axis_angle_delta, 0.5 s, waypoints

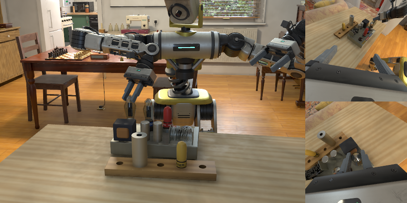R 434 -227 993, 61 -39 -69, -54 -84 0, 28. L 406 256 1107, 31 -77 -56, -93 -37 0, 110. Camera 1592 -99 1355, -95 -4 -31, -3 100 -1

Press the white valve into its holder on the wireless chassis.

right position: 0.0 0.0 0.4; rotation: -0.59 0.56 -0.59 0.4; gripper: 4.0
left position: 0.0 0.0 0.0
